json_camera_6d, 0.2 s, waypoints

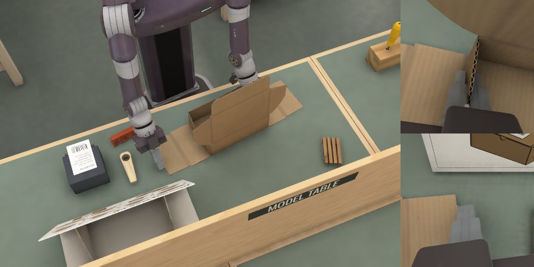R -133 103 1537, 31 87 38, -86 43 -28, 0. L 212 -67 1628, 36 85 38, -85 47 -25, 7. Base. Camera 1380, -4 -53 -85
{"right": {"position": [-0.133, 0.103, 1.537], "rotation": [0.412, 0.242, -0.879, -0.857, 0.431, -0.283], "gripper": 0.000}, "left": {"position": [0.212, -0.067, 1.628], "rotation": [0.389, 0.233, -0.891, -0.849, 0.466, -0.248], "gripper": 0.007}, "base": [0.000, 0.000, 0.000]}

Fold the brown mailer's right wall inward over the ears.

{"right": {"position": [-0.131, 0.106, 1.543], "rotation": [0.412, 0.242, -0.879, -0.857, 0.430, -0.283], "gripper": 0.000}, "left": {"position": [0.213, -0.063, 1.634], "rotation": [0.380, 0.228, -0.896, -0.851, 0.466, -0.242], "gripper": 0.000}, "base": [0.000, 0.000, 0.000]}
